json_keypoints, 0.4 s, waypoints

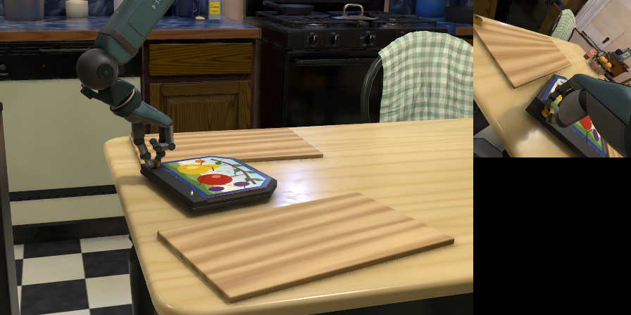R 251 158 792, 2 5 -100, 84 54 5, 4, tips 3 33 124, 23 59 125, 6 44 76. Base. Camera 409 -1138 1198, 1 96 -29, 100 0 2
{"arm": {"points": [248.9, 151.1, 912.1, 241.1, 150.9, 791.7, 261.5, 164.1, 792.8], "thumb": [2.7, 32.6, 123.7], "index": [22.7, 59.5, 125.3], "middle": [6.1, 44.4, 75.7]}, "base": [0.0, 0.0, 0.000]}

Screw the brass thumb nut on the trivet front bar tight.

{"arm": {"points": [249.6, 149.1, 912.6, 242.0, 149.1, 792.3, 261.7, 161.8, 793.3], "thumb": [15.5, 27.5, 124.4], "index": [15.7, 64.0, 125.2], "middle": [6.1, 44.4, 75.9]}, "base": [0.2, 0.0, -0.001]}
